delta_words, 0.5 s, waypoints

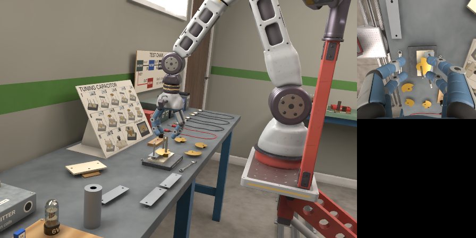R -12 303 1093, 0 100 2, -94 -1 34, 43, tips 19 -30 146, 18 29 146, -18 28 146, -18 -29 146. Base. Camera 442, 2 22 97, 100 -9 0

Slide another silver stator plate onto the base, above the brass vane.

R right 20 down 47 near 106 tipnear 1 cw 1 open 4t500498501i500502501m500503501r500497501 B500500500
